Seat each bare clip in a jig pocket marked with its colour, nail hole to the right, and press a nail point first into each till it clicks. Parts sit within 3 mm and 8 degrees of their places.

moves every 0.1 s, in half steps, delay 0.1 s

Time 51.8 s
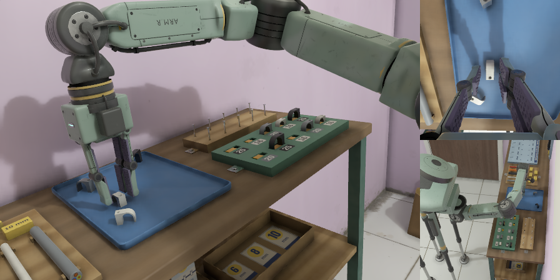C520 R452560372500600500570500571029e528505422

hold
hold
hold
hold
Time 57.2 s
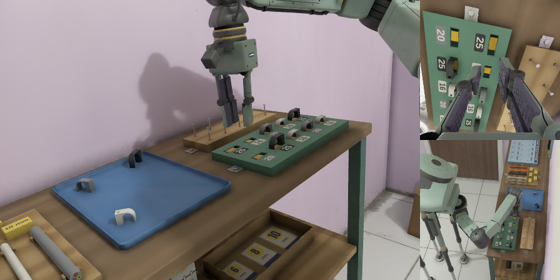C520 R503549416501600499417501556028e592506439

R362502493500474502500
R362502493502474502500
R364502492502474504500
R369508494502474504500
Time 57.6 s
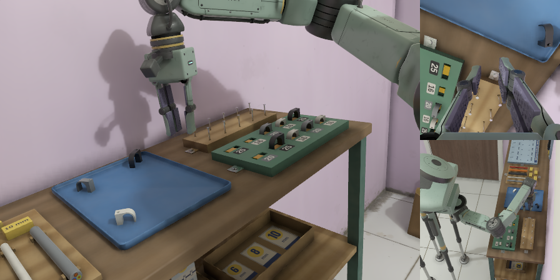C520 R470549414501600499407501537028e555506436

R381516495500476502500
R415520495500484502500
R456522499502492504500
R482514502502496504500
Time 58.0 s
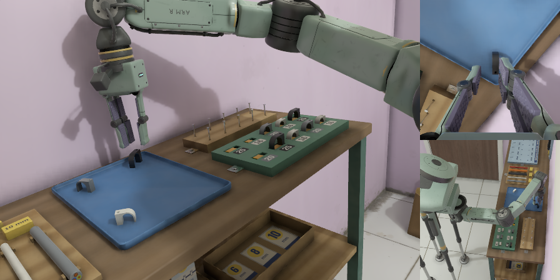C520 R451552413501600500403501525028e538509430

hold
hold
hold
R500514500
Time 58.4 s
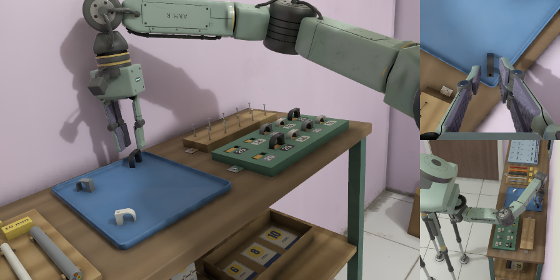C520 R451553413500600500403500524028e538509430

R500528500
R500530500
R500522500
R500512500
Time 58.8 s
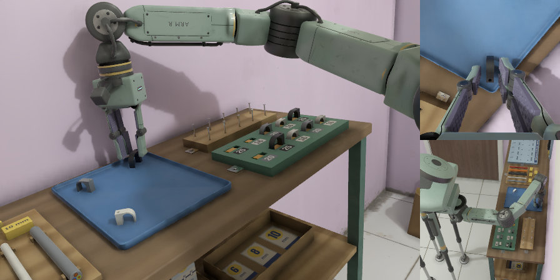C520 R450558413500600500403500524028e538512431

hold
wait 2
R500500500500500500480
hold
hold
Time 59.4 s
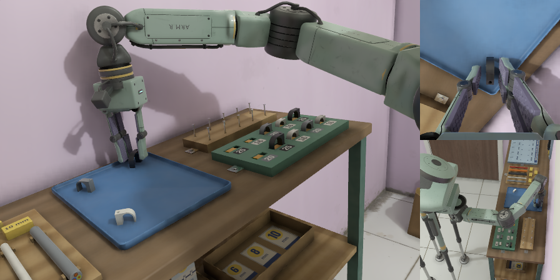C520 R450559413500600500403500524026e538512431

hold
hold
hold
hold
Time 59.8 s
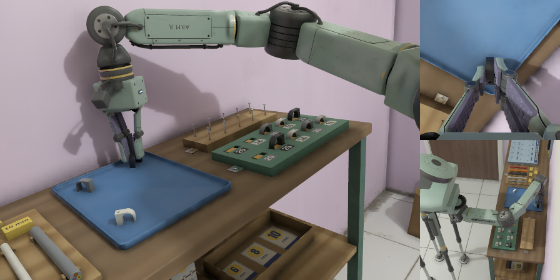C520 R450559413500600500403500524012e538512431

R500500500500500500495
R502494500
R506484499500502500500
R524472499500508500500
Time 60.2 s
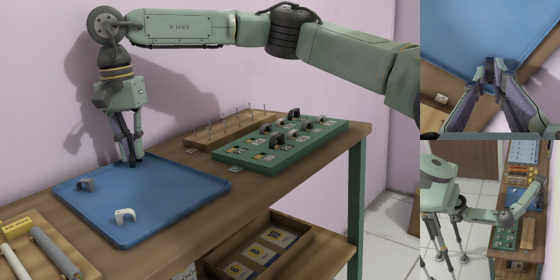C520 R451558413500600500403500525011e538511431

R554464498500518500500
R586470497500526500500
R608484494498534498500
R622496495498538498500
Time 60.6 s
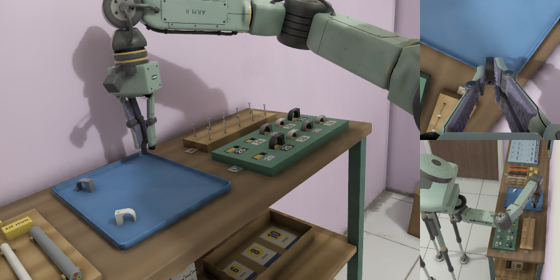C520 R465552412499600501408499539011e554507436

R624500495498538498500
R620500493498538498500
R612502494498536496500
R590506494500528496500
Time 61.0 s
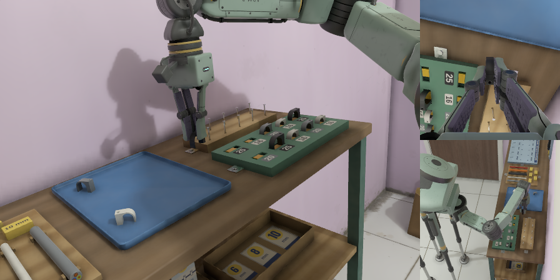C520 R491552411499600500423499564011e579504440

R554510496500516498500
R526510497498508498500
R508506499
R502502502500502500500
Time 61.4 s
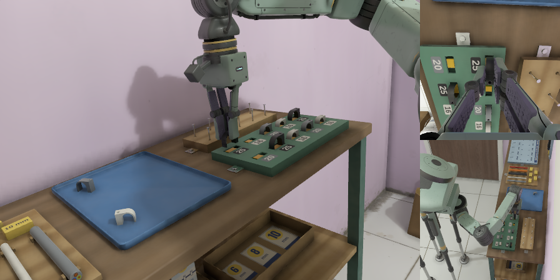C520 R501553410500600499430500572011e586505439

hold
hold
R500506500
R500512500
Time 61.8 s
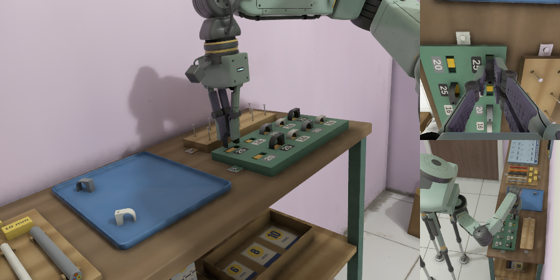C520 R501553410499600500431500572011e587505439

R500518500
R500518500
R500512500
hold
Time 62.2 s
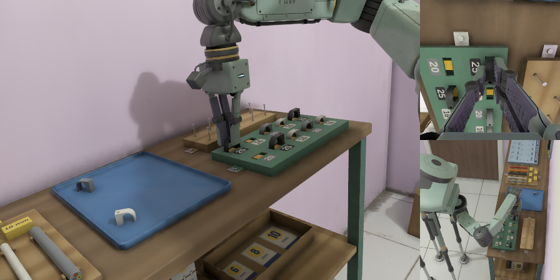C520 R501557410500600500431500572011e587506440

hold
R500500500500500500517
hold
hold
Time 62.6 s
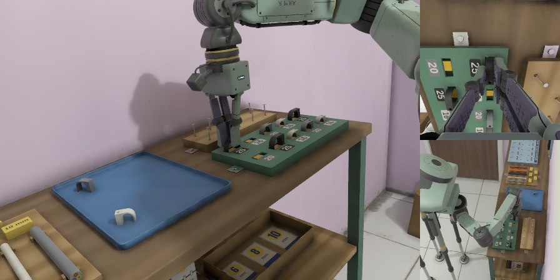C520 R502557410500600500431500572015e587506440

hold
hold
hold
R500494500
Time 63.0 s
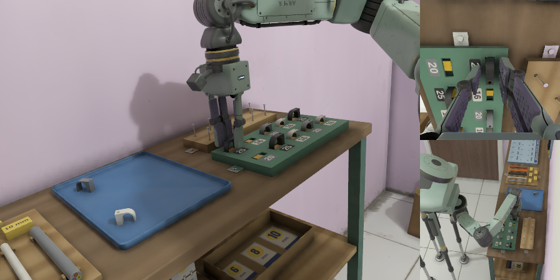C520 R502557410500600500431500572029e587506440

R500482500
R496472498500502500500
R490468497500504500500
R467476489500514498500
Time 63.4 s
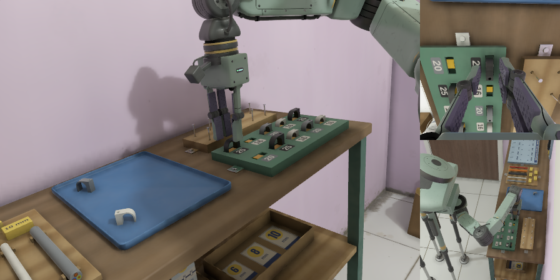C520 R500552410499600500432500573029e586504439

R433490479500530498500
R400498466500544500500e392494491
R383500462502554500500e378500485
R377500461502556500500e371508476
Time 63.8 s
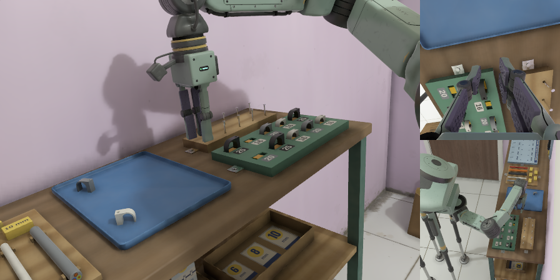C520 R481550404501600500457501590029e564501437

R375500457500558502500e374512467
R375502457500558502500e380506454
R371502458502558502500
R375502459502558502500
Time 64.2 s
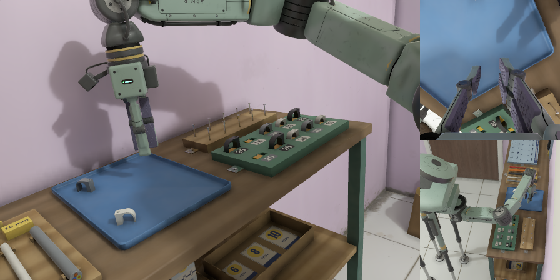C520 R453550395501600500499500600029e537502426

R385504462500554502500
R406508470500542504500
R442516482502526504500
R473514493502514502500
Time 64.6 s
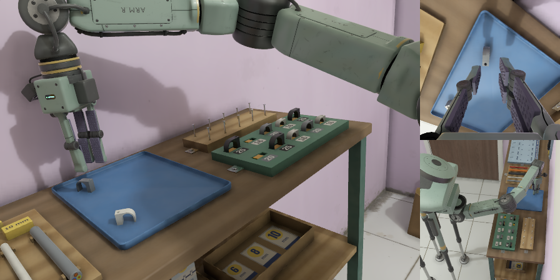C520 R434552388501600500530500596029e520503413

R490508499
hold
hold
hold
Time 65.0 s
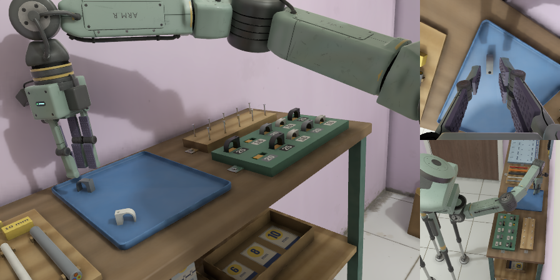C520 R433553388500600500532500595029e518504413

R500514500
R500530500
R500532500
R500524500
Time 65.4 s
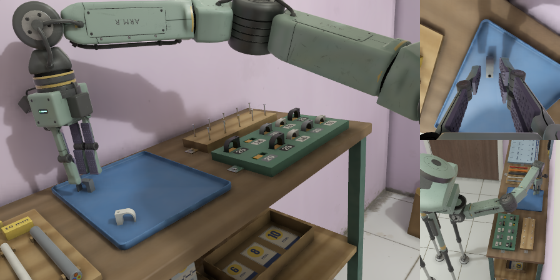C520 R433558388500600500532500595029e519506414

R500512498500502502500
hold
hold
hold
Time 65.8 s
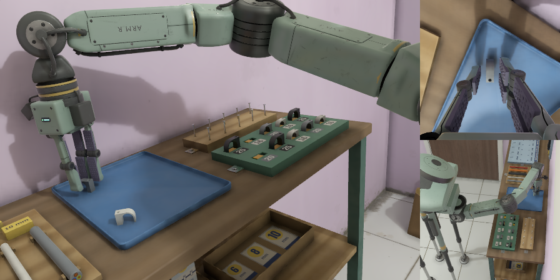C520 R432559388499600500533500594029e519506414

hold
R500500500500500500479
hold
hold
hold
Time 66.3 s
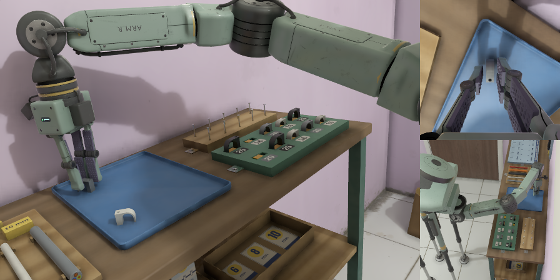C520 R432559388499600500533500594014e519506414

hold
hold
R500498500
R504488502500498500495
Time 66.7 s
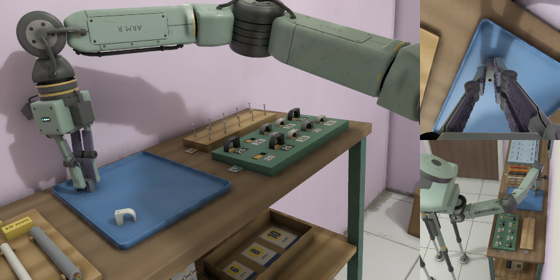C520 R433559388499600500533500594012e519506414

R514476502500494500500
R543464505500484500500
R574458510500472498500
R602470515498460498500
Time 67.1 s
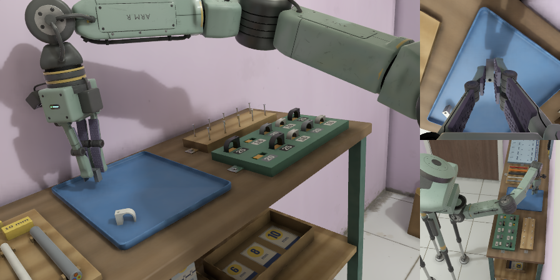C520 R441552389499600501521499598012e526502419

R620488515498452498500
R628498516498450498500
R630500516500450498500
R630502516500448498500
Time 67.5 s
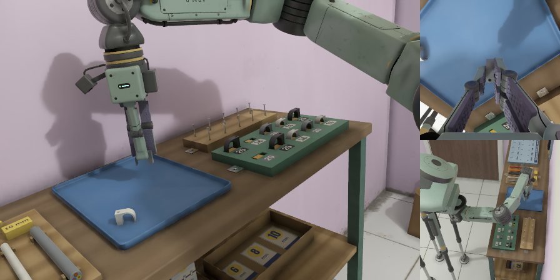C520 R465551392499600500490500599012e543501429

R626500517500450496500
R626500517498450496500
R628502516498450498500e608540531
R624504515500452498500e605548525
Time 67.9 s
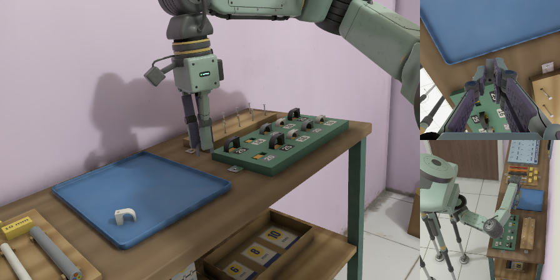C520 R496551396499600500450499586012e574507440

R608506515500458498500e602528509
R575512510500470496500e580502497
R541516504500484496500e546494495
R516512502500494498500
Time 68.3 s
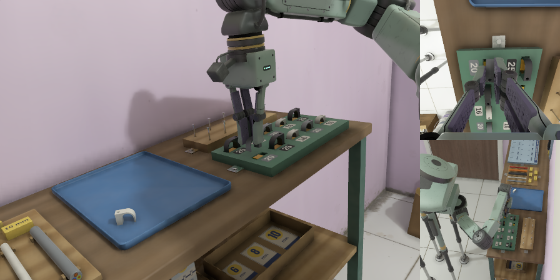C520 R513553397500600500431500573012e591510441

R504504502500498500500
hold
hold
R500506500
R500512498
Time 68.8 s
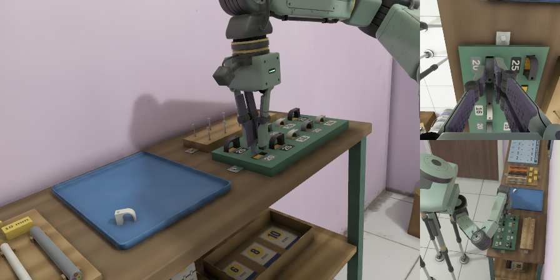C520 R513554398500600500431500572012e591510441

R500516498
R500518500
R500512500
hold
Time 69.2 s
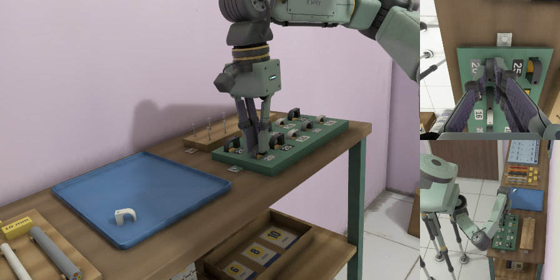C520 R514557397500600500431500572012e592511441

hold
R500500500500500500516
hold
hold
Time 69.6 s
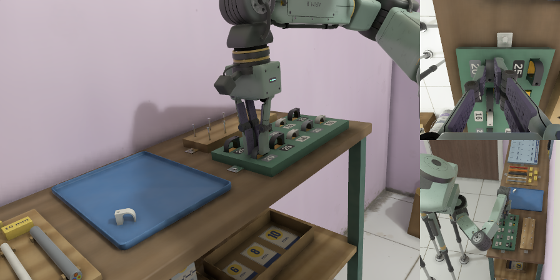C520 R513557397500600500431500572016e591511441

hold
hold
hold
R498494500
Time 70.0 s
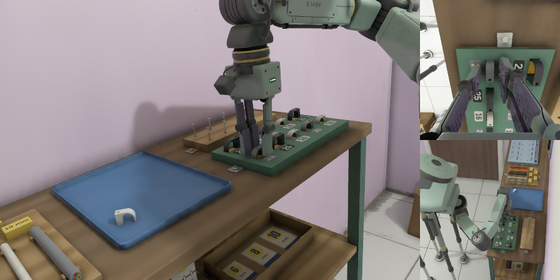C520 R514557397500600500431500572028e592511441

R498480500
R487470489500504500500
R465468474500510500500
R437476454500518500500
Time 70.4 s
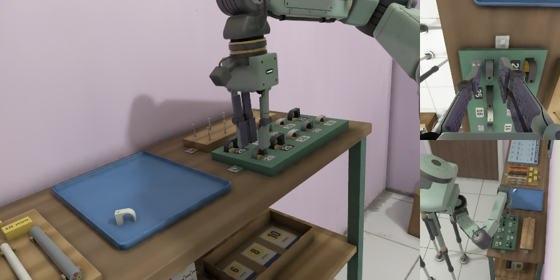C520 R510552395500600500433500575028e587507440

R411488437500528500500
R398498426500532500500e365480480
R391500419500534500500e354496473
R391502421500534500500e357510465
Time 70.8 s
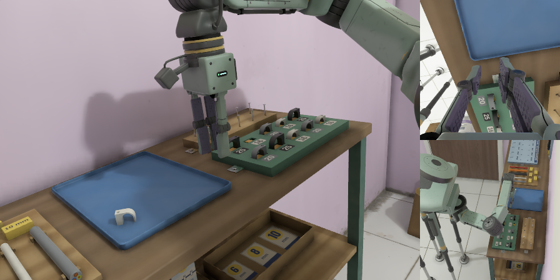C520 R489550380501600500452500588028e559501435

R391502419500534502500e368504452
R393504423500534502500e385494440
R400502426500532502500e393512439
R419506442500524502500e414524451
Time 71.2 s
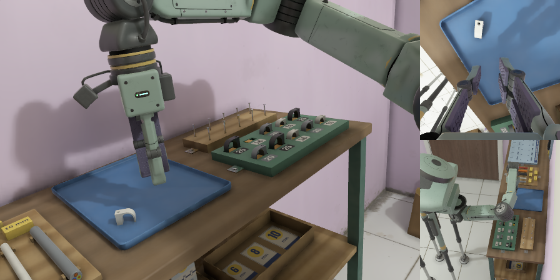C520 R466550363501600500475500597028e532502423

R450516463500516502500e448518469
R476514482
R491508495
hold
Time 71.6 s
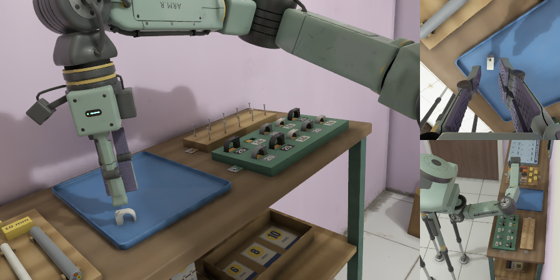C520 R458553358500600500482500598028e524504418

hold
hold
R500516502498504500500
R500530502498506500500
R502532502500504500500
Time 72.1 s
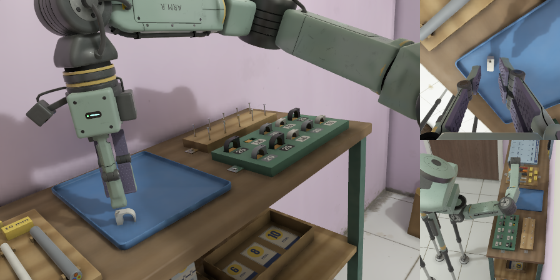C520 R458555358500600499484501599028e525505419

R502526500
hold
R500504500
hold
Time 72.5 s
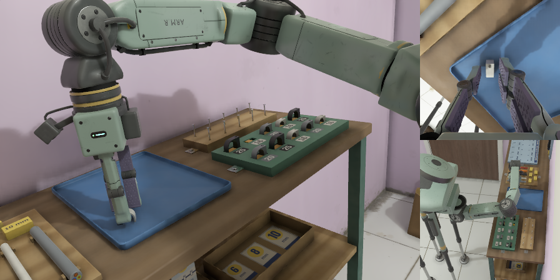C520 R459559358500600500485500599028e524507420

hold
R500500500500500500480
hold
hold
hold
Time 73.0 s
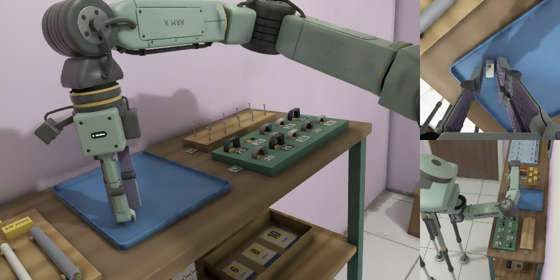C520 R459560358500600500485500599013e524507420

hold
hold
hold
R500500500500500500492
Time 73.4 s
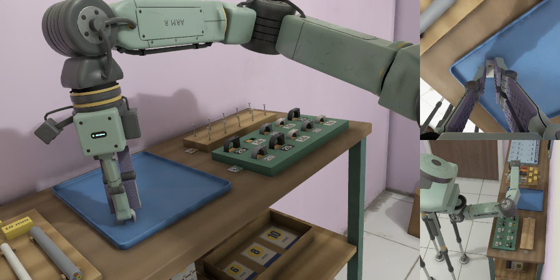C520 R459560358500600500485500599012e524507420

R500494502500502500500
R502482504500506500500
R516460520500524500500
R537438544500552500500
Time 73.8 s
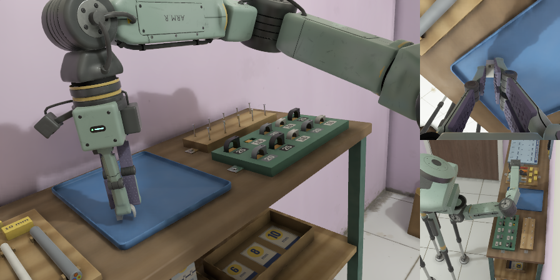C520 R459557359500600500489500599012e525506420

R557436566500576500500e573476540
R569456581500594500500e588488549
R574478589500602498500e602484547
R578490592500608498500e604500547
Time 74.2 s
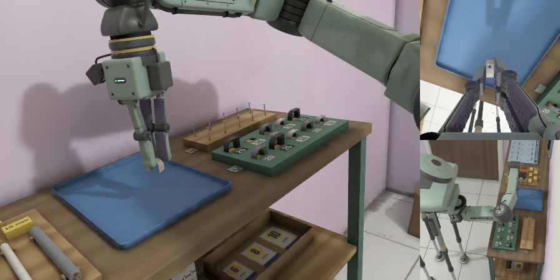C520 R474545376499600500556501583012e546499430

R578498590500606498500e605504539
R576504590500604496500e613488524
R576502592500608498500e611502522
R578500590500606498500e608510517
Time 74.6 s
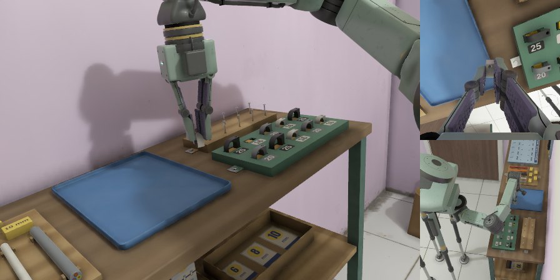C520 R491545396499600500598501518012e570499437

R576504592500606498500e613498504
R576508590500606498500e614486490
R567520577500592498500e597488484
R553538563500574498500e575498486
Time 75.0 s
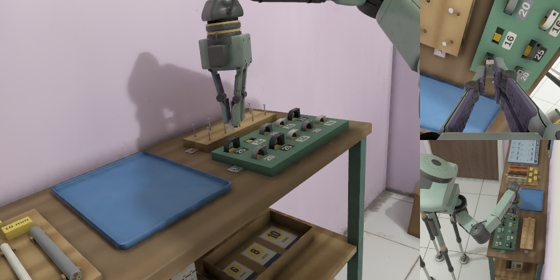C520 R507547414499600500584500445012e594498436

R535542541502548498500e546504493
R514532517502522500500
R502518504
hold
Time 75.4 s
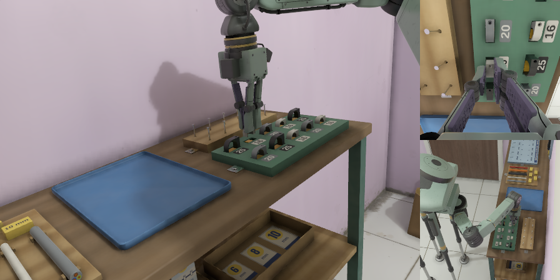C520 R511554420500600500569500428012e600499435

hold
hold
R500506500
R500512500
R500516500
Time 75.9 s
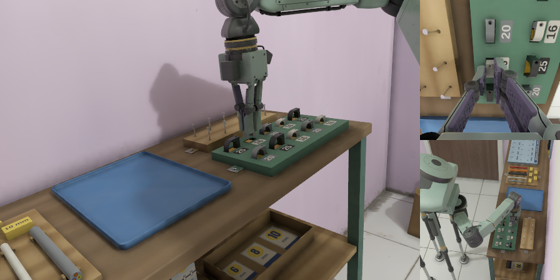C520 R511555420500600500569500428012e601500435

R500516500
R500512500
hold
hold
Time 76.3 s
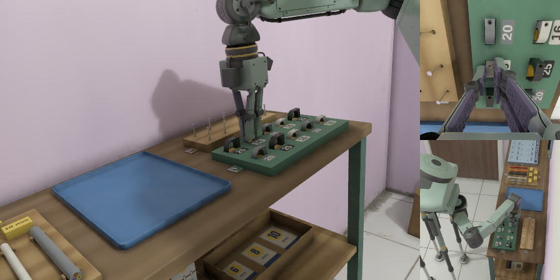C520 R511558420500600500569500428012e601501435

R500500500500500500510
R500500500500500500509
hold
hold
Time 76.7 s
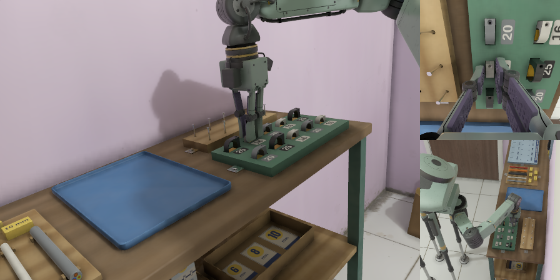C520 R511558420500600500569500428021e601501435

R500498500
R498488500500496500500
R496474500500488500500
R490456503500462500500
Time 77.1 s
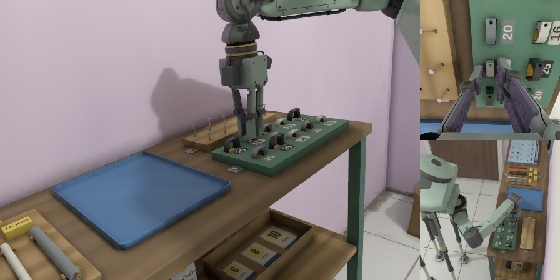C520 R511555420500600500572500431021e600500435

R487448505500436500500
R481462508500414500500e468528518
R479484508500402500500e464544524
R477498509500396500500
